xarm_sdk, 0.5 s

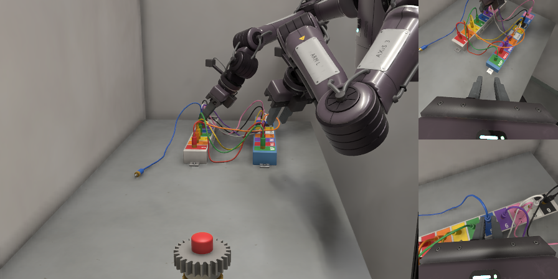R 536 -304 85, 59 -17 -79, -27 -96 0, 13. L 324 -17 151, 30 -54 -79, -87 -49 0, 26. Base. Camera 379 1153 437, 9 -96 -28, -100 -9 -1
right.set_servo_cartesian([535.6, -303.5, 84.7, -179.9, -37.9, -15.8])
right.set_gripper_position(99)
left.set_servo_cartesian([324.0, -16.6, 150.8, -180.0, -38.0, -60.6])
left.set_gripper_position(205)
base.move(0.0, 0.0, 0.0)

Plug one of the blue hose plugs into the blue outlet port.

right.set_servo_cartesian([535.9, -303.3, 81.0, -180.0, -37.9, -15.6])
right.set_gripper_position(0)
left.set_servo_cartesian([323.8, -16.4, 150.8, -180.0, -38.1, -60.6])
base.move(0.0, 0.1, 0.0)
